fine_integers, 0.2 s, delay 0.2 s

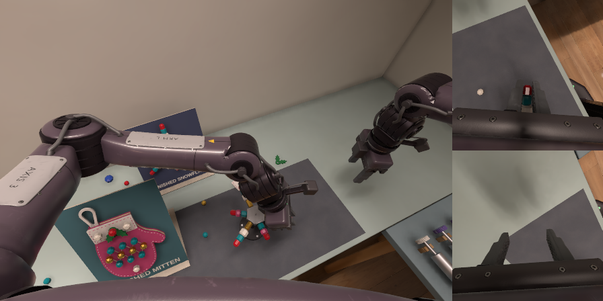R 478 -382 932, 0 0 -100, -100 9 0, 60. L 330 -171 920, -4 -50 -86, -100 9 0, 13. Base. Head 2 54. Camera 129 -8 1507, 58 2 -82, 3 -100 -1
47795,-38210,93155,-21224,23120,-13,6007,33000,-17069,91986,18313,-19996,4942,1326,0,0,0,276,9492

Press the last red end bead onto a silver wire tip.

47798,-38027,93236,-21237,23123,-30,6008,33163,-15756,91818,18508,-20180,4675,26,-3,28,3,271,9491
